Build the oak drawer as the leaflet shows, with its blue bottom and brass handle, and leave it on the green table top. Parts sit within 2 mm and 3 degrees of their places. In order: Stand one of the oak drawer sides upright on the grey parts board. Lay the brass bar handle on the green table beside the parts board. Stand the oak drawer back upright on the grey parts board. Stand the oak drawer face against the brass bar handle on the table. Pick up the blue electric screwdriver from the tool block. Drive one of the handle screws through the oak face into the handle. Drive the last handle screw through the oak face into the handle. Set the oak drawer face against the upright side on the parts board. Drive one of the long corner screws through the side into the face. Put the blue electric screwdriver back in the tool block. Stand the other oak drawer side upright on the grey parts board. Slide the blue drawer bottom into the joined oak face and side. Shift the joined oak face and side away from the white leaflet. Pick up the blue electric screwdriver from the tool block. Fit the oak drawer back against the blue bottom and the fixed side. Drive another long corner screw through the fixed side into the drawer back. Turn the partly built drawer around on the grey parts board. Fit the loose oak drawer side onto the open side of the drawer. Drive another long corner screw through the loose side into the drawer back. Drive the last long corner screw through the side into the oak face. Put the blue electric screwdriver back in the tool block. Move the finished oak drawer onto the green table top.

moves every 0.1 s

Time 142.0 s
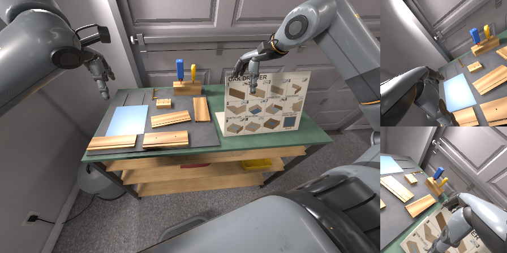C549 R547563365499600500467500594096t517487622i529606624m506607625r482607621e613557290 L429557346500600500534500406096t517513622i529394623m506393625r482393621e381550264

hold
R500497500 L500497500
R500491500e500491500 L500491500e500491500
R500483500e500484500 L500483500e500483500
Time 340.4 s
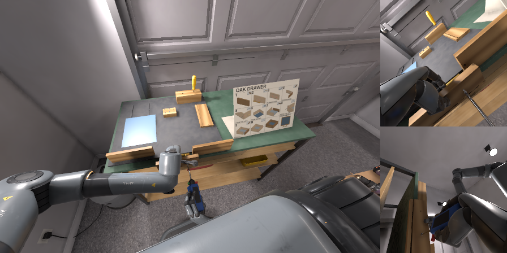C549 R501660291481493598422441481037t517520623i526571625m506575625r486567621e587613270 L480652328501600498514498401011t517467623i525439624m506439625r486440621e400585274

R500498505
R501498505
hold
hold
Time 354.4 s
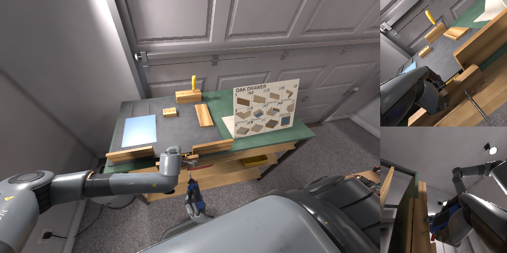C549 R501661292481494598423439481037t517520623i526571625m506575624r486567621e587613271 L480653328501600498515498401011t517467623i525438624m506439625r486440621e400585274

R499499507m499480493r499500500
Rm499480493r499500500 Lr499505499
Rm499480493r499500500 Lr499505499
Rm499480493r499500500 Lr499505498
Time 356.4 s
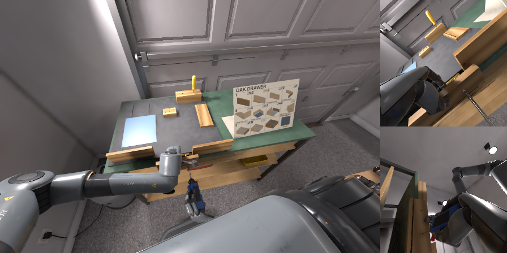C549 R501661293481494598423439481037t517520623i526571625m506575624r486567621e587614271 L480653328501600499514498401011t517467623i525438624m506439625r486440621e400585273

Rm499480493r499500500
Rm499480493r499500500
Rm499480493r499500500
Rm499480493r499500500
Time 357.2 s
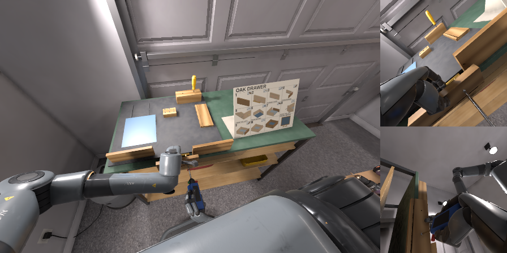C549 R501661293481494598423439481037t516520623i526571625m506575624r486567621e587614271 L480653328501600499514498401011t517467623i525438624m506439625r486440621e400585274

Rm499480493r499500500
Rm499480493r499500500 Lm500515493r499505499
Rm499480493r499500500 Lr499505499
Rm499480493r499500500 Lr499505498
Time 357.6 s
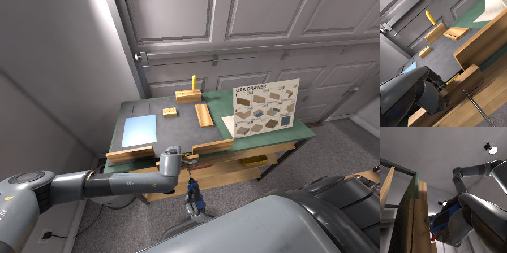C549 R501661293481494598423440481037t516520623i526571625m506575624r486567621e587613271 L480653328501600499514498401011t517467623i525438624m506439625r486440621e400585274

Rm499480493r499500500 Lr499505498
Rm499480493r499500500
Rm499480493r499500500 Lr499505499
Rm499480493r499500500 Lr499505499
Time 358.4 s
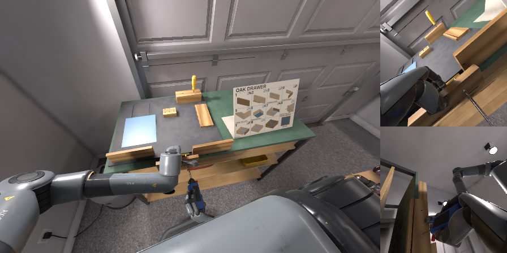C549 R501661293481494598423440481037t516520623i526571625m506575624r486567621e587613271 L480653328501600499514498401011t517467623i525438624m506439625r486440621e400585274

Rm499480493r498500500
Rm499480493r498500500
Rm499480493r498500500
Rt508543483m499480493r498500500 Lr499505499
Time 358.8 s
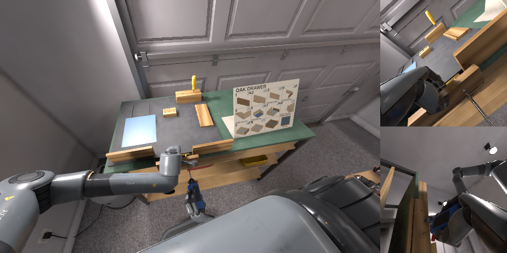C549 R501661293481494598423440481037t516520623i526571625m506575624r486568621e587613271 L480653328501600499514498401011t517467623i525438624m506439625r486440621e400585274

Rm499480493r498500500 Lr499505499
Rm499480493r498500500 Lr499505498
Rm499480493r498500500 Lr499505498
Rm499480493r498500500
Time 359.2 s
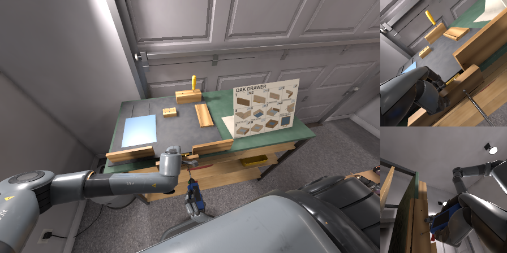C549 R501661293481494598423440481037t517520623i526571625m506575624r486568621e587613271 L480653328501600499514498401011t517467623i525438624m506439625r486440621e400585274

Rm499480493r498500500
Rm499480493r498500500 Lr499505499
Rm499480493r498500500 Lr499505499
Rm499480493r498500500 Lr499505498
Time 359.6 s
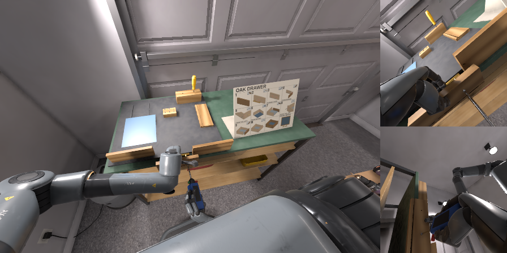C549 R501661293481494598423440481037t517520623i526571625m506575624r486568621e587613271 L480653328501600499514498401011t517467623i525438624m506439625r486440621e400585274

Rm499480493r498500500 Lr499505498
R499499507m499480493r498500500
Rm499480493r498500500
Rm499480493r498500500 Lr499505499
Rm499480493r498500500 Lr499505499
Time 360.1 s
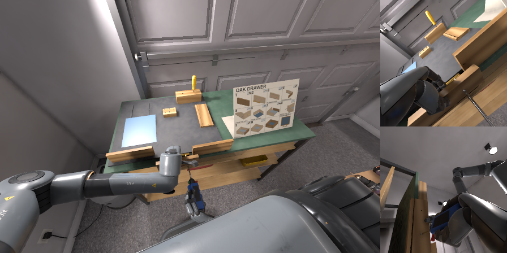C549 R501661293481494598423440481037t517520623i526571625m506575624r486568621e587613271 L480653328501600499514498401011t517467623i525438624m506439625r486440621e400585274

Rm499480493r498500500 Lr499505498
Rm499480493r498500500 Lr499505498
Rm499480493r498500500
Rm499480493r498500500 Lr499505499
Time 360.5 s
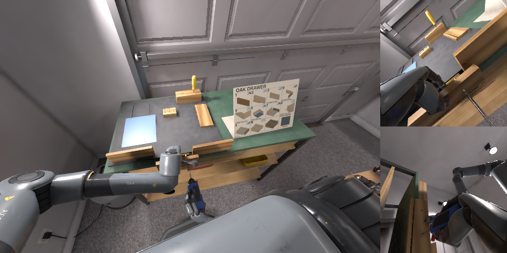C549 R501661293481494598423440481037t517520623i526571625m506575624r486568621e587613271 L480653328501600499514498401011t517467623i525438624m506439625r486440621e400585274

Rm499480493r498500500 Lr499505499
Rm499480493r498500500 Lr499505498
Rm499480493r498500500 Lr499505498
Rm499480493r498500500
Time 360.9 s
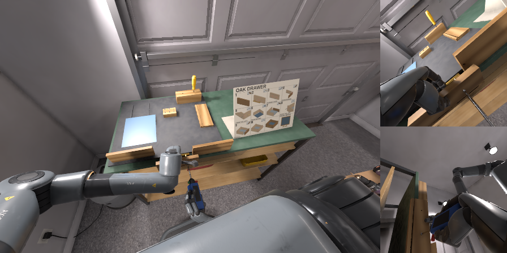C549 R501661293481494598423440481037t517520623i526571625m506575624r486568621e587613271 L480653328501600499514498401011t517467623i525438624m506439625r486440621e400585274

Rm499480493r498500500 Lt507458477r499505499
Rm499480493r498500500 Lr499505499
Rm499480493r498500500 Lr499505498
Rm499480493r498500500 Lr499505498
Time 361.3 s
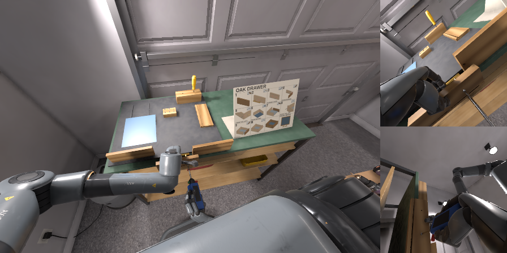C549 R501661293481494598423440481037t517520623i526571625m506575624r486568621e587613271 L480653328501600499514498401011t517467623i525438624m506439625r486440621e400585274

Rm499480493r498500500
Rm499480493r498500500 Lr499504499
Rm499480493r498500500 Lr499504499
Rm499480493r498500500 Lr499505499
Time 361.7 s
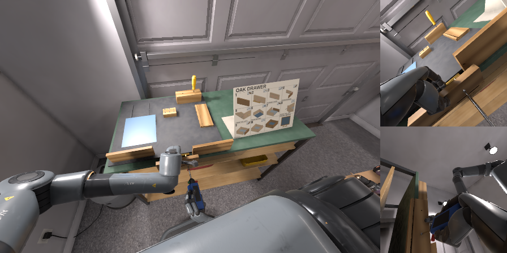C549 R501661293481494598423440481037t517520623i526571625m506575624r486568621e587613271 L480653328501600499514498401011t517467623i525438624m506439625r486440621e400585274

Rm499480493r498500501 Lr499505498
Rm499480493r498500501
Rm499480493r498499500
Rm499480493r498499500 Lr499504499
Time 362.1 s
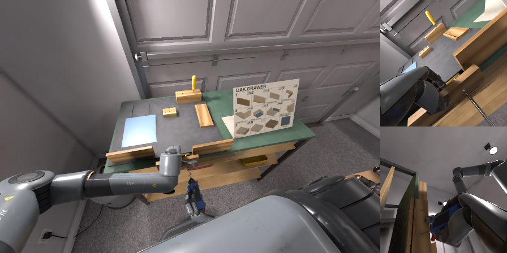C549 R501661293481494598423440481037t517520623i526571625m506575624r486568622e587613271 L480653328501600499514498401011t517467623i525438624m506439625r486440621e400585274

Rm499480493r498499500 Lr499504499
Rm499480493r498500500 Lm500515492r499504499
Rm499480493r498500500 Lr499505498
Rm499480493r498500500 Lr499505498
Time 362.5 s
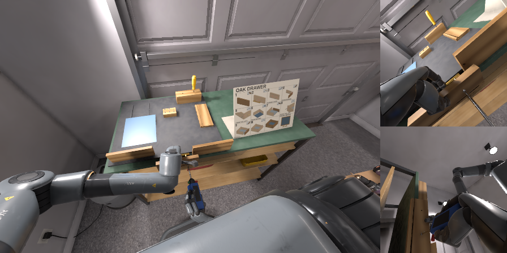C549 R501661293481494598423440481037t517520623i526571625m506575624r486568622e587613271 L480653328501600499514498401011t517467623i525438624m506439624r486440621e400585274

Rm499481493r498500500 Lr499505499
Rm499481493r498500500 Lr499504499
R499499505m499481493r498500500
R500499502m499480493r498499500 Lr499505498
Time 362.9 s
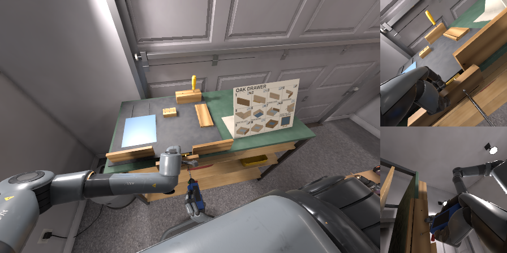C549 R501661293481494598423440481037t517520623i526571625m506575624r486568622e587613271 L480653328501600498514498401011t517467623i525438624m506439624r486440621e400585274

R501499497m499481493r498499500
R503498490m499481493r498499500 Lr499505499
R507495483499500501500m499481493r498500500 Lr499504499
R512491480499499502500m499481493r498500500 Lm500514493r499504499
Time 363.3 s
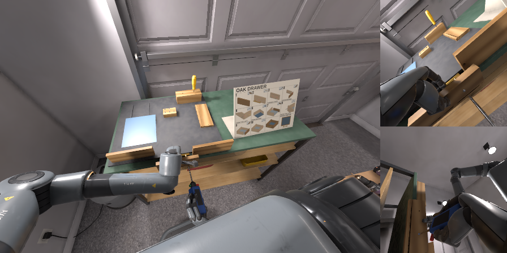C549 R503660288481494598423438482036t519520623i526571625m506575624r486567622e588613269 L480653328501600498514498401011t517467623i525439624m506439624r486440621e400585273

R520482484499499503500m499481493r498500500 Lr499505498
R527473492499499505500m499482493r498500500
R533464503499498506500t505544482m499482493r498500500
R536457514499498506500m499482493r498500500
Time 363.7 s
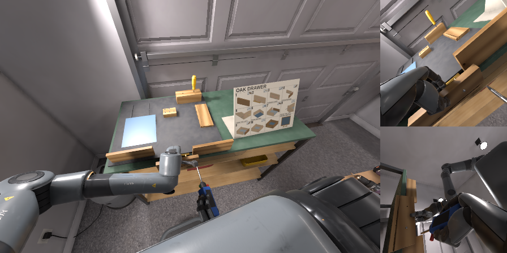C549 R513650285480495598427434482036t519520623i526571625m506575624r486567622e598605270 L480653328501600498514498401011t517467623i525439624m506439624r486440621e400585273

R533455525498499505500m499482493r498500500
R528457532498500504500m499482493r498500500
R522460539497500502500t504544482m499482493r498500500
R516462546497501500500m499482493r498500500
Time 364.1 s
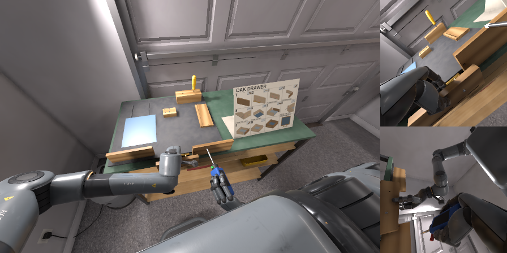C549 R525631298478498598431429484036t518520623i526571625m506575624r486567622e610584279 L480653328501600498514498401011t517467623i525439624m506439624r486440621e400585273

R508466552496503499500m499482493r498500500
R501471555496504498500m499481493r498500500
R495475558495504497500m499481493r498500500
R490479558494505496500m499481493r498500500
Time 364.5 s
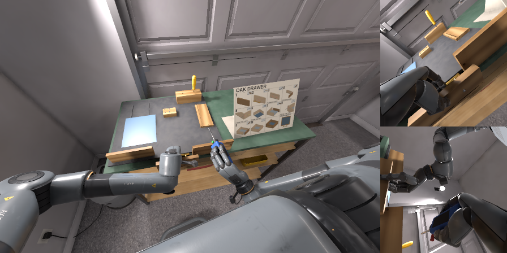C549 R526618325484507598428431493036t518520623i526571625m506575625r486568622e613568286 L480653328501600498514498401011t517467623i525439624m506439624r486440621e400585273

R485482559493506496500m499481493r498500500
R481485559493506496500m499481493r498500500
R479488558492506496500m499481493r498500500
R477489557491507496500m499481493r498500500e490504518
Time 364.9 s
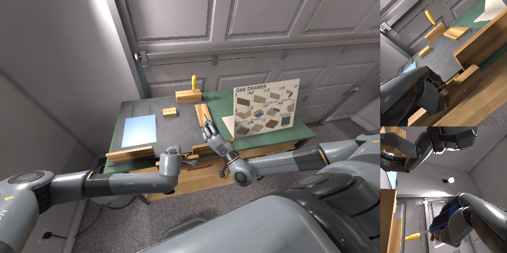C549 R518612350493520598424435508036t518520623i526571625m506575625r486568622e612564291 L480653328501600498514498401011t517467623i525439624m506439624r486440621e400585273

R475491555491507496500m499482493r498500500e487509521
R472492553491507497500m499482493r498500500
R471492552490507497500m499481493r498500500
R471493551489507498500m499481493r498500500
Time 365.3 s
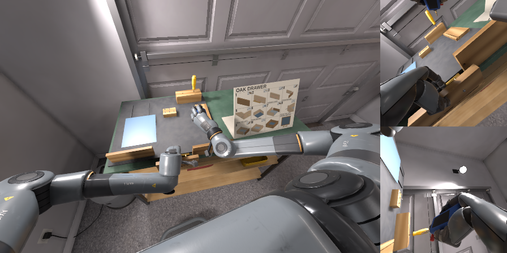C549 R507609372505534594423441525036t518520623i526571625m506575625r486568622e605570300 L480653328501600498514498401011t517467623i525439624m506439624r486440621e400585273

R470493549488507499500m499481493r498500500e472518527
R469493546488507499500m499482493r498499500e468515529
R468493545487507499500m499482493r498499500e464512530
R468494544486507500500m499481493r498500500e460509530
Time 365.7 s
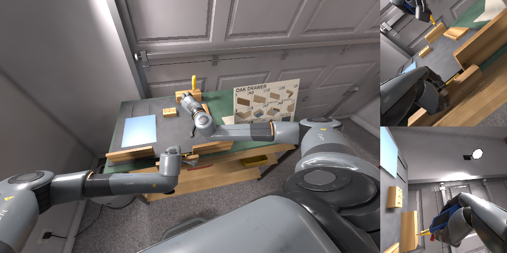C549 R495607392515551585426448544036t518520623i526571625m506575625r486567622e592576312 L480653328501600498514498401011t517467623i525439624m506439624r486440621e400585273

R467493542485507501500m499481493r498500500e459504529
R467493540484506502500m499481493r498500500e456499528
R467492538483506503500m499482493r498500500e454495526
R468491536482506504500m499482493r498500500e453492523
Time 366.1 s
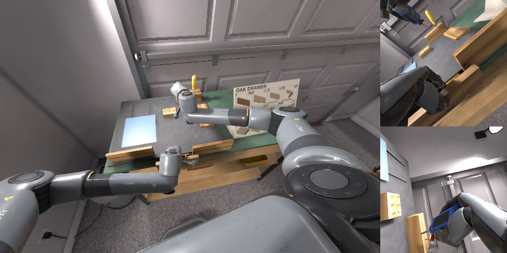C549 R482605408520570568433459562036t518520623i526571625m506575625r486568622e574576323 L480653328501600498514498401011t517467623i525439624m506439624r486440621e400585273

R468490532481506505500m499481493r498500500e452488521
R469489529480506506500m499481493r499499500e451485518
R471488526479506506500m499481493r499499500e452483513
R473488523478505507500m499481493r499500500e452481509
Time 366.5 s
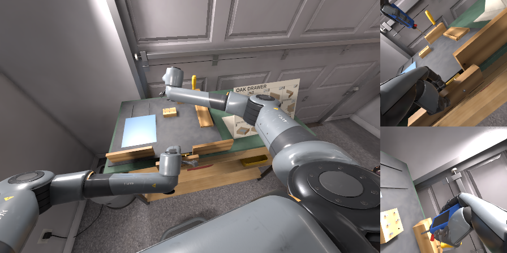C549 R471602419519587546441473576036t518520623i526571625m506575625r486567622e554570331 L480653328501600498514498401011t517467623i525439624m506439624r486440621e400585273

R475488518479504508500t504544482m499481493r498500500e453480506
R478488514480503508500m499481493r498500500
R482489510483502508500m499481493r499499500
R486491507486502507500m499481493r499499500
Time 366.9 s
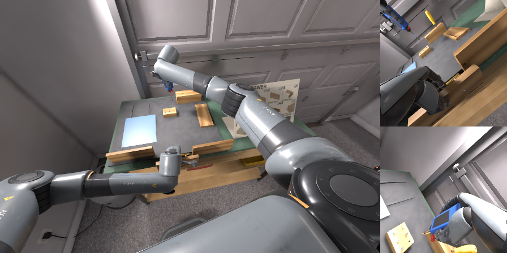C549 R461598425508599514447492585036t516520623i526571625m506575625r486568622e534561333 L480653328501600498514498401011t517467623i525439624m506439624r486440621e400585273

R490494504489502505500m499481493r499499500
R494495502493501503500m499481493r498499500
R497496500t506543483m499481493r498499500
Rm499481493r498499500
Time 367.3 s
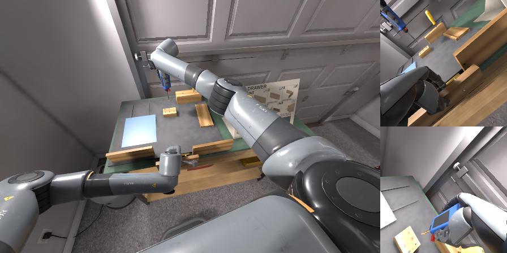C549 R458597425505600505448498585036t516520623i526571625m506575625r486568622e524557331 L480653328501600498514498401011t517467623i525439624m506439624r486440621e400585273

Rm499481493r498499500
Rm499481493r498499500
R500499500m499481493r498499500
Rm499481493r498499499
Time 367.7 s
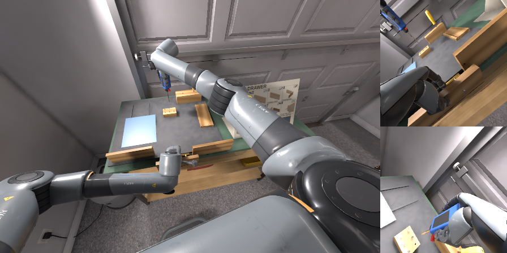C549 R458597425505600505448498586036t516520623i526571625m506575625r486568622e524557331 L480653328501600498514498401011t517467623i525439624m506439624r486440621e400585273

Rm499481493r498499499
Rm499481493r498500500
Rm499481493r498500500
R500499499m499481493r498499500
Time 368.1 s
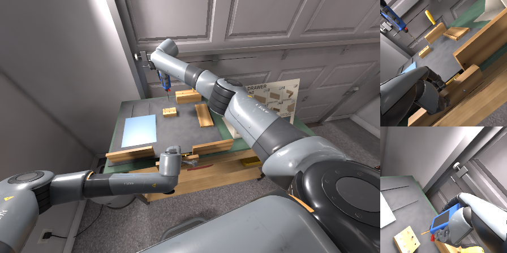C549 R458597425505600505448498586036t516520623i526571625m506575625r486568621e524557331 L480653328501600498514498401011t517467623i525439624m506439624r486440621e400585273

R499502497501500499500m499481493r498499500
R498506493502500499500m499481493r498499500
R495511488504500498500m499481493r498499500
R494515485505500497500t506544483m499481493r498499500
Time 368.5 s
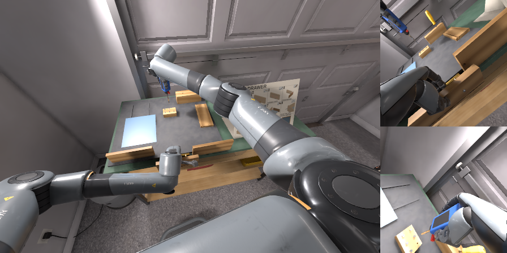C549 R457601422507599509448496586036t516520623i526571625m506575625r486568621e528560331 L480653328501600498514498401011t517467623i525439624m506439624r486440621e400585273

R495515486504500497500m499481493r498499500
R496514490503500498500m499481493r498499500
R498511495m499481493r498499500
R499509497m499481493r498499500
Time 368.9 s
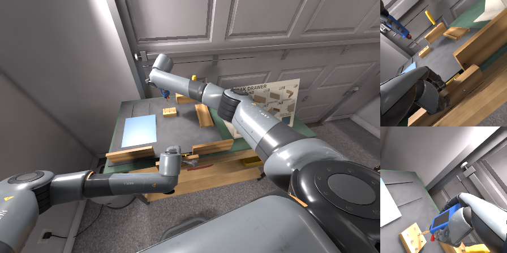C549 R456607419510599513448494585036t517520623i526571625m506575625r486568622e531565331 L480653328501600498514498401011t517467623i525439624m506439624r486440621e400585273

R500506499m499481493r498499500
R500504500m499481493r498499500
R500502500m499481493r498499500
R499501500t507544482m499481493r498500500
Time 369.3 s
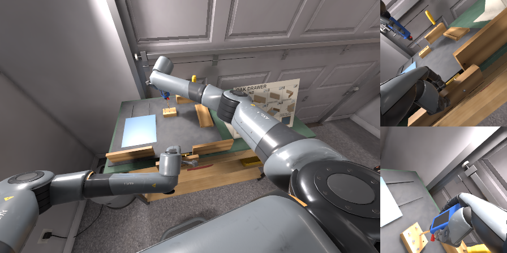C549 R456609419509599513448494585036t517520623i526571625m506575625r486568622e531566331 L480653328501600498514498401011t517467623i525439624m506439624r486440621e400585273

R499501500m499481493r498500500
R499501499m499481493r498499500
R501501498m499481493r498499500
R502501498m499481493r498499500
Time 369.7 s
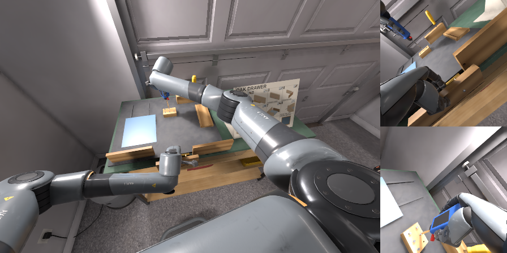C549 R456609418510599513448494585036t517520623i526571625m506575625r486568622e531566331 L480653328501600498514498401011t517467623i525439624m506439624r486440621e400585273

R503501500m499481493r498500500
R503501501m499481493r498500500
R502501502m499481493r498500500
R500501502m499481493r498499500
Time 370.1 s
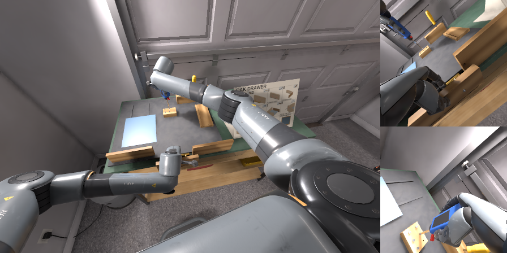C549 R456608419509599513448494585036t518520623i526571625m506575625r486568622e532566331 L480653328501600498514498401011t517467623i525439624m506439624r486440621e400585273

R499501502m499481493r498499500
R498501502t505544482m499481493r498499500
R498501500m499481493r498500500
Rm499481493r498500500
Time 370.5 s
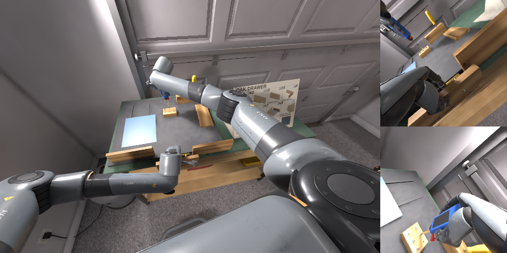C549 R456609419510599513448494585036t517520623i526571625m506575625r486568622e531566331 L480653328501600498514498401011t517467623i525439624m506439624r486440621e400585273

R501500499m499481493r498500500
R501500499m499481493r498499500
Rm499481493r498499500
Rm499481493r498499500
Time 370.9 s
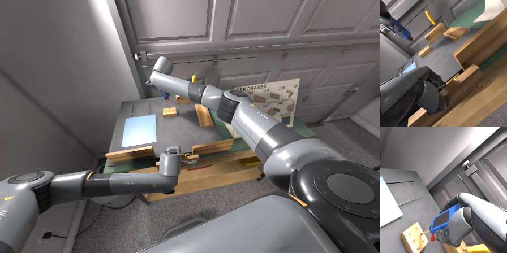C549 R456609419510599513448494585036t517520623i526571625m506575625r486568622e531566331 L480653328501600498514498401011t517467623i525439624m506439624r486440621e400585273

Rm499481493r498499500
Rm499481493r498499499
Rm499481493r498499499 Lt506458476m500513494r499505498
R501498500m499481493r498500500 Lr499505498
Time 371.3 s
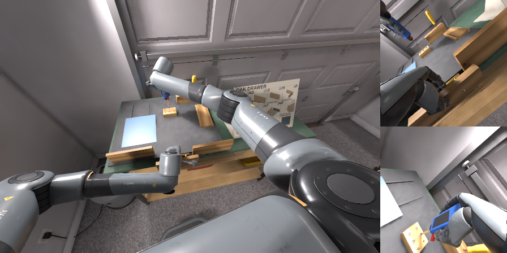C549 R456609419510599513448494585036t517520623i526571625m506575625r486568621e531566331 L480653328501600498514498401011t517467623i525439624m506439624r486440621e400585273

R500496500m499481493r498500500 Lr499505498
R500491500m499481493r498499500 Lr499505499
R500484499m499481493r498499500 Lr499505499
R500476498m499481493r498499500e504487503 Lr499505498
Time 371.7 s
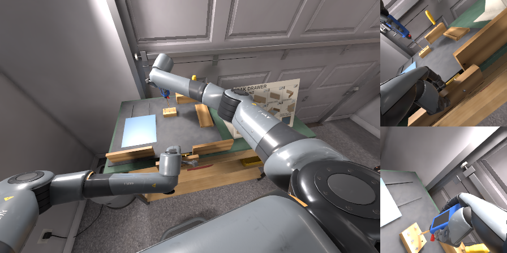C549 R456605418510599513448494585036t517520623i526571625m506575625r486568621e532565331 L480653328501600498514498401011t517467623i525439624m506439624r486440621e400585273

R500470497m499481493r498499500 Lr499506498
R501464494m499481493r498499500
R502461491m499481493r498499500 Lr499505498
R501466491m499481493r498499500
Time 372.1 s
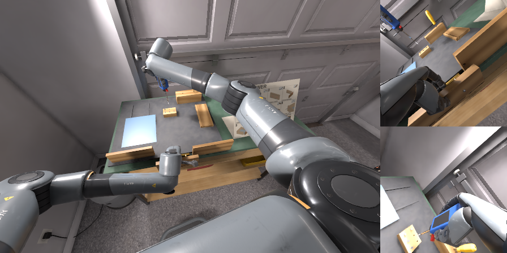C549 R457590416509599513448493585036t517520623i526571625m506575625r486568622e535559333 L480653328501600498514498401011t517467623i525439624m506439624r486440621e400585273

R501476494m499481493r498499500
R500486496t506544482m499481493r498500500
Rm499481493r498500500 Lr499505498
Rm499481493r498499500 Lr499505498
R501499500m499481493r498499500 Lr499505498
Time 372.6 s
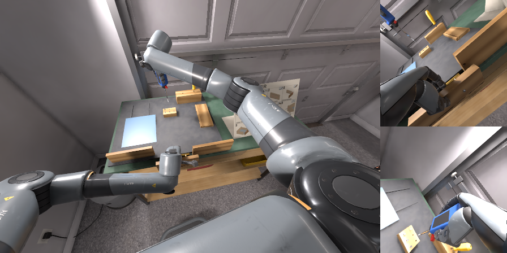C549 R457586415510599513448494585036t517520623i526571625m506575625r486568622e535557333 L480653328501600498514498401011t517467623i525439624m506439624r486440621e400585273

Rm499481493r498499500 Lr499505499
Rm499481493r498499500 Lr499505499
Rm499481493r498499500 Lr499505498
Rm499481493r498499500 Lr499506498
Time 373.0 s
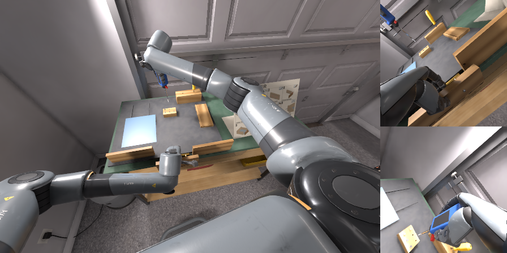C549 R457586415510599513448494585036t517520623i526571625m506575625r486568622e535557333 L480653328501600498514498401011t517467623i525439624m506439624r486440621e400585273

Rm499481493r498500500
Rm499481493r498500500 Lr499505498
R505499501503499500500m499481493r498499500
R512499504506498499500m499481493r498499499
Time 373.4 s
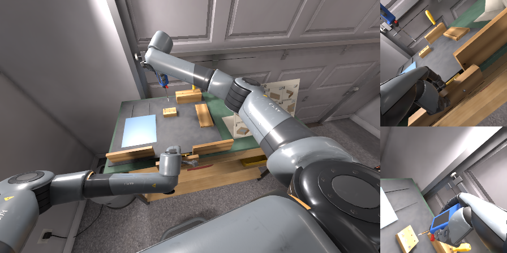C549 R458586415510598516447491585036t517520623i526571625m506575625r486568622e537558333 L480653328502600498514498401011t517467623i525439624m506439624r486440621e400585273

R523499505510496498500m499481493r498499499
R532499502514494498500m499481493r498500500 Lt507458476r499505498
R539502495518494497500t507544482m499481493r498500500 Lr499505499
R542503486520493496500m499481493r498499500e562512489 Lr499505499
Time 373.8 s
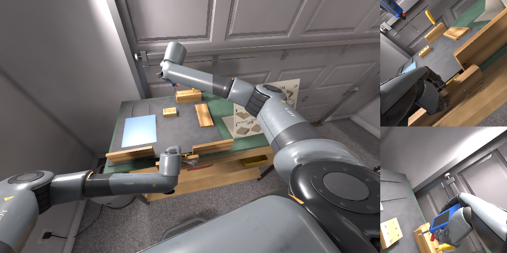C549 R472586416511592539441475576036t517520623i526571625m506575625r486568621e554563332 L480653328501600498514498401011t517467623i525439624m506439624r486440621e400585273

R541504476521493495500m499481493r498499500e563510483 Lr499505498
R540504469520494495500m499481493r498499500 Lr499506498
R537506464519495495500m499481493r498500500
R534506461518495495500t505544482m499482493r498500500 Lr499505498
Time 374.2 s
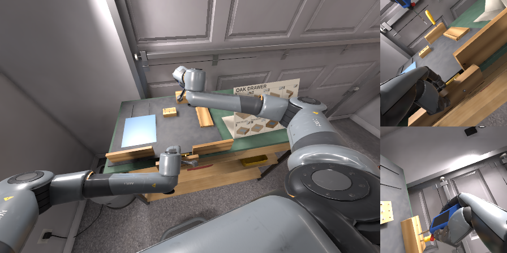C549 R489588403513575565432459561036t518520623i526571625m506575625r486568621e580567323 L480653328501600498514498401011t517467623i525439624m506439624r486440621e400585273

R532507458517496495500m499482493r498500500
R530507457517496495500m499482493r498500500e540499468
R529509457516496495500m499481493r498500500e536495468
R527509456515496495500m499481493r498500500e532493468
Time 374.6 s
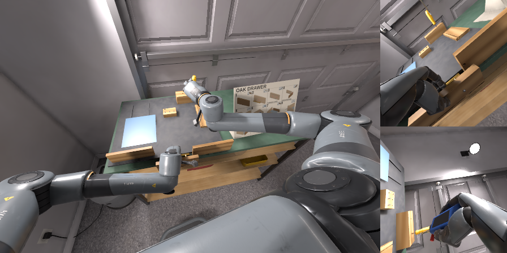C549 R502591385512556582425451545036t518520623i526571625m506575625r486568621e598567310 L480653328502600498514498401011t517467623i525439624m506439624r486440621e400585273

R525510455514497495500m499481493r498499500e528490470 Lr499505498
R524510455514497495500m499481493r498499500 Lr499505498
R523511455514497496500m499481493r498499500 Lr499505498
R523512454514497496500m499481493r498500500 Lr499505499
